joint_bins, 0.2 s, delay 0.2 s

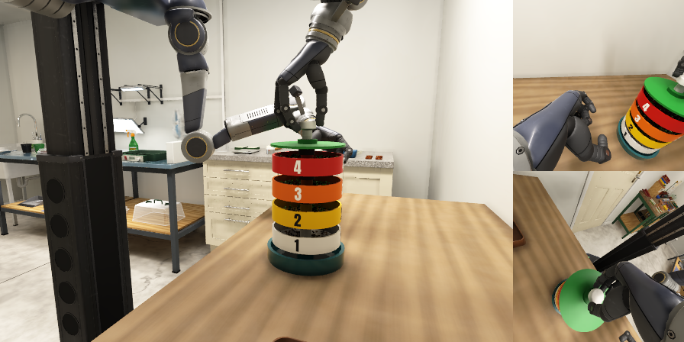R joints -1 90 -91 58 105 -109 -143, 470 -1 264, 20 9 -98, -89 -40 -22, 27, tips 15 26 125, 21 68 126, 3 67 126, -12 65 122, -28 67 109. L joints 28 7 -5 100 50 -80 -4, 470 174 160, 1 -71 -71, -100 -1 0, 29, tips 16 -16 107, 16 -77 108, 6 -43 74, -10 -40 66, -22 -40 59. Torso joints 723. Base. Camera 605 -563 268, -38 91 -16, 92 38 -1

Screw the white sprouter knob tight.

128 128 128 128 128 128 128 23 129 139 123 128 122 126 128 125 126 128 128 128 128 128 128 128 128 128 128 128 128 128 77 128 128 128 128 128 128 128 128 128 128 128 128 128 128 128 128 128 128 128
